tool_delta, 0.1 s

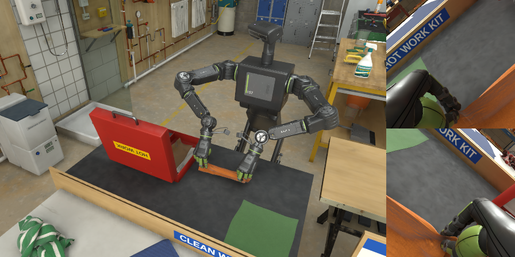R 69 943 1064, 5 100 -2, -37 0 -93, 0, tips 14 35 125, 23 50 126, 6 51 125, -10 43 56, -22 42 51. L 236 939 972, -7 100 4, 58 1 81, 0, tips 13 -37 123, 23 -48 125, 6 -51 123, -10 -43 56, -22 -42 51. Base. Camera 996, 0 56 83, 100 -1 0

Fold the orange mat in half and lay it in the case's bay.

R499509484t503523491i498490496m499491495r500500500l500500500 L500490485500499500500t504485495i497510496m500504498r500500500l501501500 B500500500
